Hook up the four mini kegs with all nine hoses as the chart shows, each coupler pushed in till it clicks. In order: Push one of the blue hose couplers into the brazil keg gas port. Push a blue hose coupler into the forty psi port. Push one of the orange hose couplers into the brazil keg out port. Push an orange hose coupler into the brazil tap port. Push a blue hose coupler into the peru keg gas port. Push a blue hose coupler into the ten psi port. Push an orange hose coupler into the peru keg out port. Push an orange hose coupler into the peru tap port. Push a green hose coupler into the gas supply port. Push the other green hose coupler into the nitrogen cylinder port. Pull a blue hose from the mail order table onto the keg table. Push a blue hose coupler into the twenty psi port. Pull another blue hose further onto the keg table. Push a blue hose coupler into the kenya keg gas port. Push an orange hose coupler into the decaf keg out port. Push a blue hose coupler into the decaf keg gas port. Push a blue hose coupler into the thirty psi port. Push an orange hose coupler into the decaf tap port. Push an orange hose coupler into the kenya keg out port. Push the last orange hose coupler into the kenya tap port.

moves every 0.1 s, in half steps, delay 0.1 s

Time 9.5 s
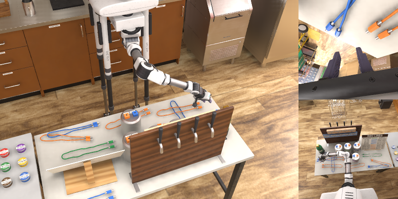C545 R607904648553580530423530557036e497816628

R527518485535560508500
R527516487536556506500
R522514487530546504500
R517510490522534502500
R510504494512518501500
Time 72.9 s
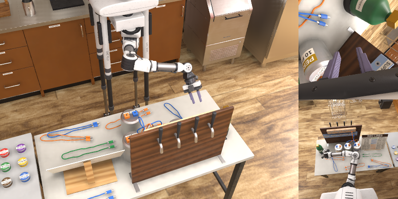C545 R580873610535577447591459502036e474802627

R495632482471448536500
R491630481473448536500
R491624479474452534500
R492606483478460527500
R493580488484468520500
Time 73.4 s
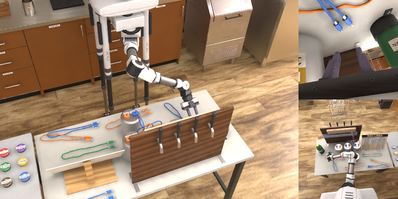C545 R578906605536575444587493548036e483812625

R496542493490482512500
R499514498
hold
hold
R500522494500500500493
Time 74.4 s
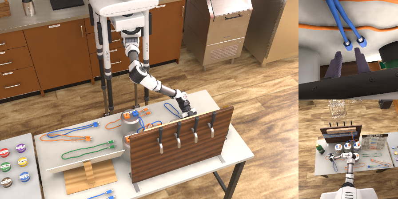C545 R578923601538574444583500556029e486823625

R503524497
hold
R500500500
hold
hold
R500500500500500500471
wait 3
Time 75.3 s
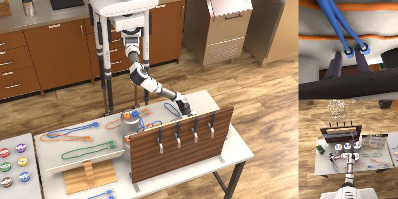C545 R579926600538574444583500556029e486826625

hold
hold
hold
hold
R499460502502502499500
R500420506505508495500
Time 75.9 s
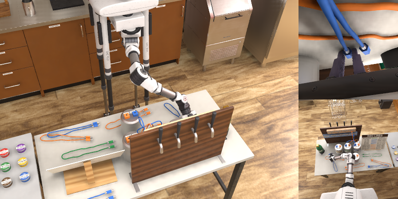C545 R579925600538574445583500556017e486824625

R497396518513526489500
R497396532524546482500
R496402538527556478500
R495406540527560476500
R490406535526560474500
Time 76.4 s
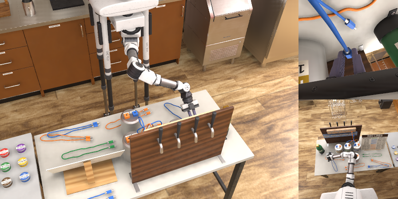C545 R578900607530579446595481525017e481812625

R486402527525562472500
R481396517521562470500
R475390510519560468500
R469384500518558466500
R465382492518558464500
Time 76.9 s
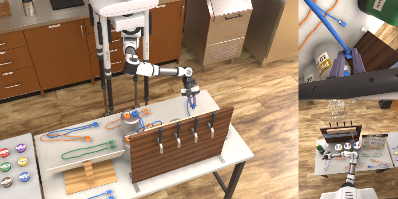C545 R573873613523582448584456469017e472803626

R463386485517558461500
R464394480515558461500
R467412478513558462500
R471432477512558464500
R475450478510558463500
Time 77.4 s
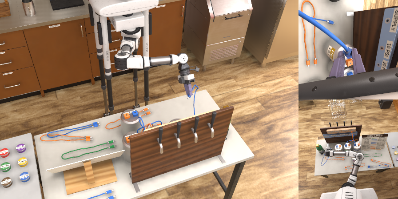C545 R564846609524581447538442428017e460798628

R479462478508558463500
R483472481508558463500
R483480479508560465500
R485490479506560462500
R487496480504560462500e502522494
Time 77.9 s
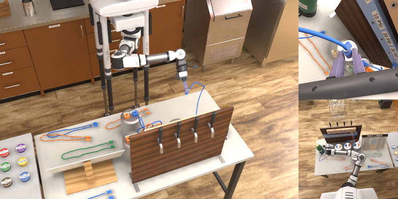C545 R559838603520578441477445420017e457800628

R488502482504558462500e504526493
R491504481502558461500e506524493
R489506480501558461500e506526493
R489508480499556460500
R490512476499556458500
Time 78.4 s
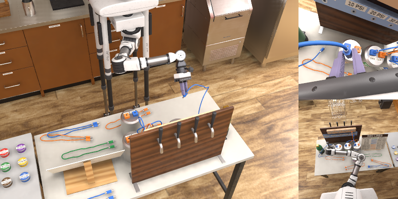C545 R556839599515574434428462442017e458805627

R492522469500554456500
R494542453497552458500
R496560441496544463500
R500574434498528477500
R503580437
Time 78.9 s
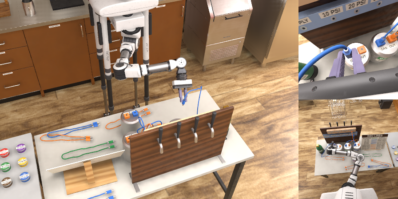C545 R554849587508568427401496486017e460820625

R505574452
R504564470
R501558488
R499552496
R500534500
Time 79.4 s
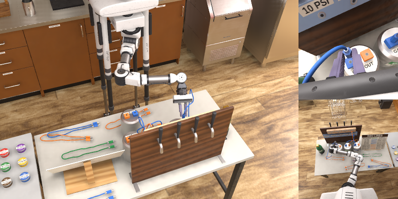C545 R555867578508568427401498488017e460828625

R500512500
hold
hold
hold
hold
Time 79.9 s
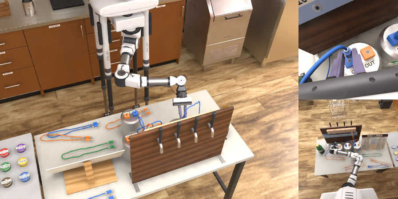C545 R555869577508568427401498487017e460829625

hold
hold
hold
hold
hold
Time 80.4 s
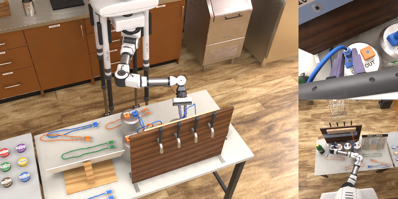C545 R555869577508568427401498487017e460829625

R503502505499500498500
R506506510
R504506509
R502504507501500498500
R501506504
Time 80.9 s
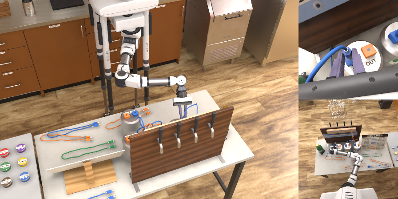C545 R556870579509568427401499487017e460830625

R501510502
R500510500
R500508500
R500508500
R500508500
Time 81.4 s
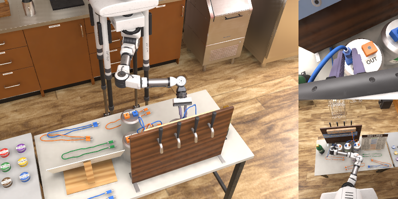C545 R556872579509568427401500487017e460831625

R500508500
R500508500
hold
hold
hold
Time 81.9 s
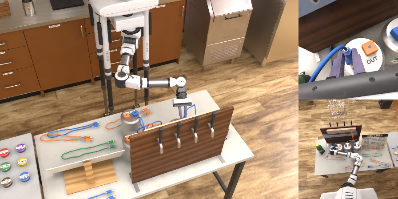C545 R556874579509567427401500487017e460832625

hold
R501510498504500501500
R501516496
R501522496504500501500
R501526496
R501528496504500499500
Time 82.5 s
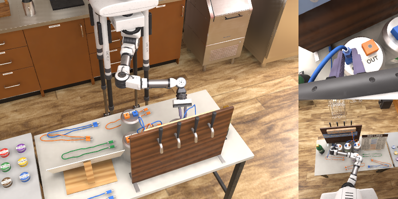C545 R556875579509568427401499487017e461833625

R499530496
R500530494
hold
R502522494506500502500
hold
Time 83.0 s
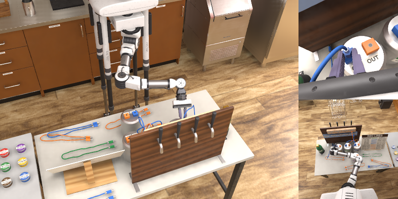C545 R556876579509568427401500487017e461834625

R501516496502500501500
R501508498500500500500
R500504500500500500500
R500500500500500500500
R500498500
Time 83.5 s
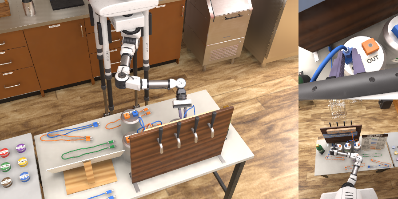C545 R556876579509568427401500487017e460834625

hold
hold
hold
R500498500498500499518
hold
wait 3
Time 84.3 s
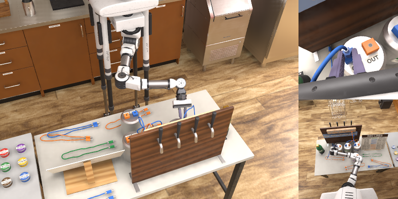C545 R556876579509567427401500487031e460833625

hold
hold
hold
R499470525502500501500
R504438545
R533412536506498502500
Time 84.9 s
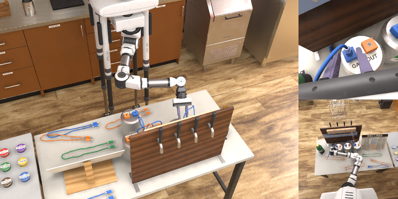C545 R556872582509568427401500487035e460833625

R568412511512496501500
R599442480516496502500
R611484458514496502500
R611526444512496501500
R600554439508496500500
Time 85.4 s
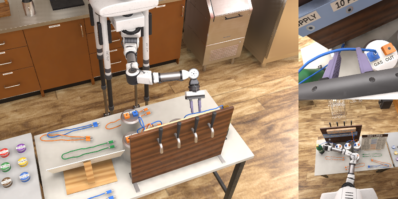C545 R579860578510576436401500484036e484824625

R575578446506496502500
R550594456504496501500
R526602468
R511604476
R499604483
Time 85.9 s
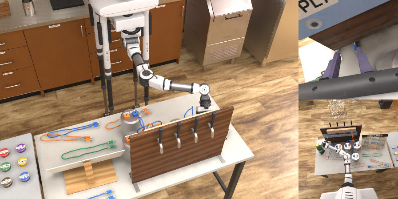C545 R591880568510579439402499482035e498832628

R491604487
R489604489
R489602489
R490592491
R493574494
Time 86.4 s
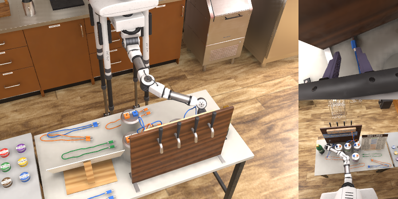C545 R589909564511578439402500482035e500847632

R497542497
R498514499
hold
hold
hold
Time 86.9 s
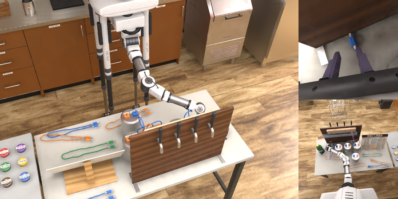C545 R589914564511578439402500482035e501849633

hold
R500500500
hold
hold
hold
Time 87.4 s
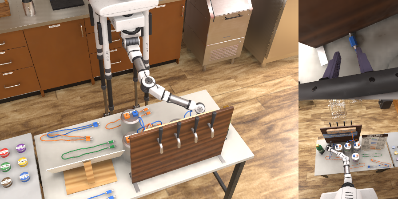C545 R589914564511578439402500482035e501849633

hold
hold
R494518484496504499504
R488534468492506498500
R488540461492506500500
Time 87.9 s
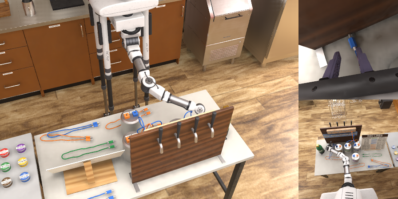C545 R588916562510577437401500484035e501850633

R493534465492504500500
R498532470
R501530475
R502518484
hold
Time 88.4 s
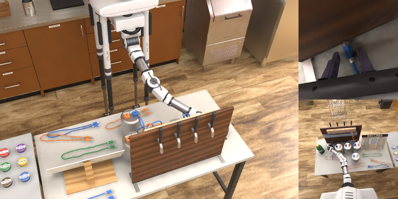C545 R587925554509574434401500486039e509854638

hold
hold
hold
hold
R498500499500500500461
hold
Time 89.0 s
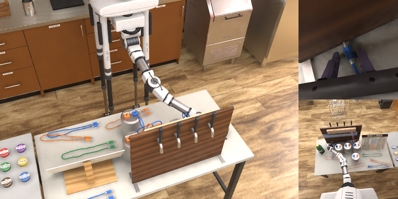C545 R587925554509574434401500486039e509854638

R500500500
hold
hold
hold
hold
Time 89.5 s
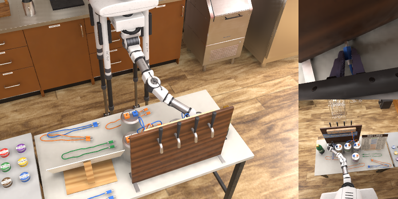C545 R587925554509574434401500486015e509854638

R500500500
hold
hold
hold
R506466510
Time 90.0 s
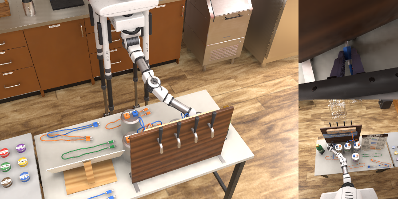C545 R587925554509574434401500486015e509854638

R511428522497500503500
R515394527492494512500
R518384532487490523500
R520376533485488533500
R521374535483486539500
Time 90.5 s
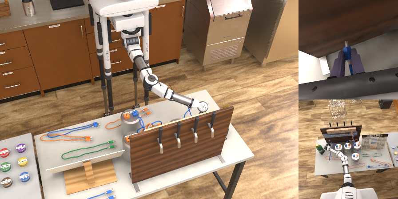C545 R590903560504570429402488482015e505846633

R518372534482484541500
R510372532485486537500
R494374528493488525500
R476382520503488511500
R444406507516490486500
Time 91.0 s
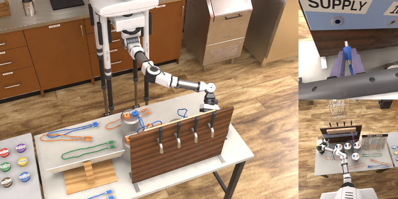C545 R591868568496563422414458471015e505824630

R418432496529494464500
R401458489533496455500
R403478490530498459500
R429498480519500468500
R461514468510502480500
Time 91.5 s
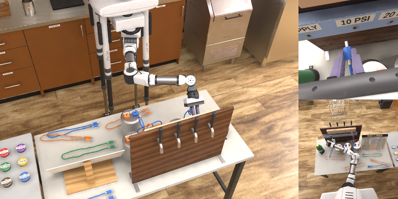C545 R569858566521576438407495463015e470825624

R491522458
R508520457
R510512472
hold
hold
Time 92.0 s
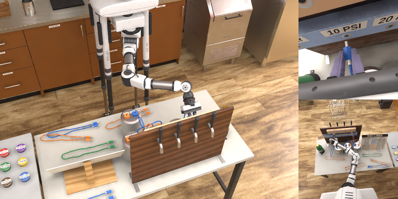C545 R569862558523576439407499463015e471827624

hold
hold
hold
hold
hold
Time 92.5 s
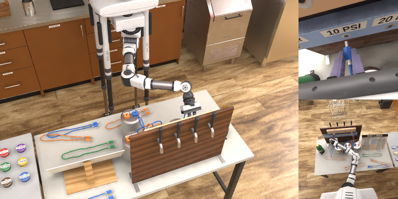C545 R569862558523576439407499463015e471827624

hold
hold
hold
hold
R499500496502498501500
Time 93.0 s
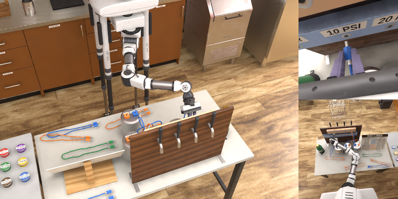C545 R569862558523576439407499463015e471827624

R498498493504498501500
R500498494
R501498496502500501500
R502500492
R503500490
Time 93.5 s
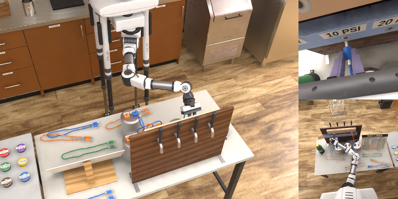C545 R569862557523577441407499463015e472827624

R503500490
R504500493
R504498493
R504500493
R502500492
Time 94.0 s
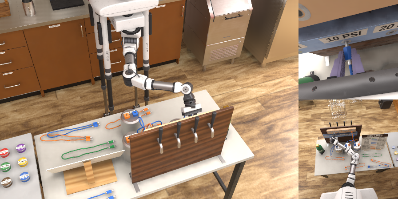C545 R570861555523577441407499463015e474827624

R502500492
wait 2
R501502496
hold
R502502494
R503502490498500499500
R506504485496500499500
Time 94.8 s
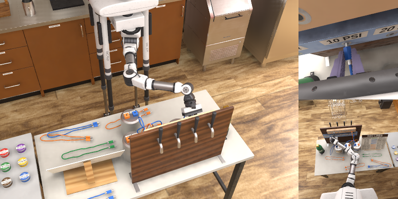C545 R570861554523577441407499462015e475827624

R508504479
R508504479497500497500
R509506475
R509506474
R508506477496498499500
